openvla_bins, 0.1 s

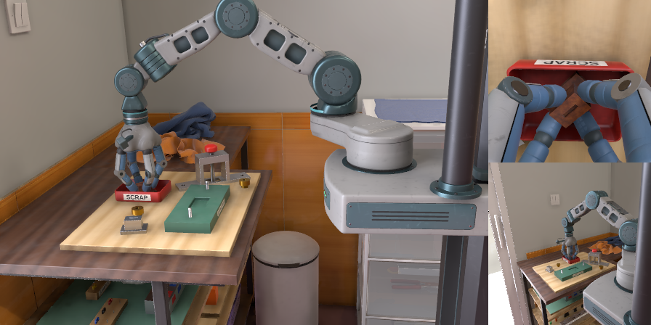R -254 53 1322, 4 95 31, -58 -23 78, 18, tips 0 -18 157, 24 0 158, 0 19 157, -24 0 159. Base. Camera 502, -4 -95 -31

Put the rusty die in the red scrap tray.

128 129 128 128 128 128 6 128 117 134 147 128 141 128 144 139 109 128 141 128 128 128
